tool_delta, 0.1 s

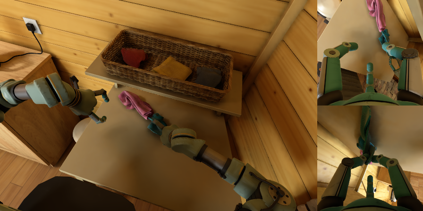R 85 738 419, -16 80 57, -94 5 -33, 45, tips 0 -9 147, 5 7 145, -63 36 147. L -185 593 435, 30 86 40, 52 -50 69, 65, tips 0 40 147, 35 -20 146, -35 -20 146. Base. Camera 874, 6 79 61, 100 -7 0

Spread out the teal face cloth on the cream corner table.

R493523452497512494485t500505497i498496498m500500500 L500500500500500500499t500500500i500500500m500500500 B500500500
